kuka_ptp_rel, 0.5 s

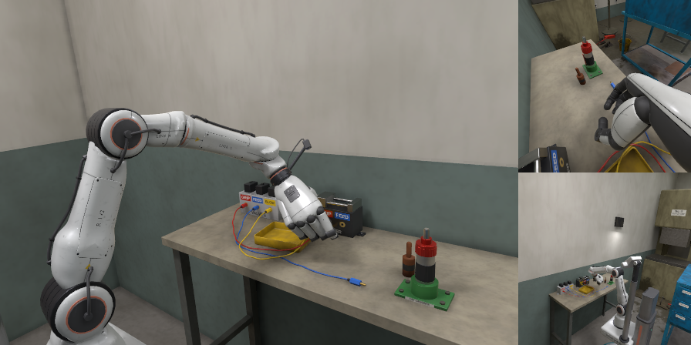R joints 12 17 95 -66 78 135, 633 -290 940, 52 -29 -80, -71 -67 -21, 9, tips 24 45 155, 25 89 156, 9 61 105, -14 58 93, -30 56 84. Torso joints 365. Base. Camera -213 -705 1355, 77 59 -24, 59 -80 -8

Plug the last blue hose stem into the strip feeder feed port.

PTP_REL {A1 7.22, A2 9.16, A3 -13.98, A4 -2.64, A5 29.46, A6 -11.10}
GRIP(9.2)
SET_ring({ring_x 0.1, ring_y -1.1, ring_z 0.4})
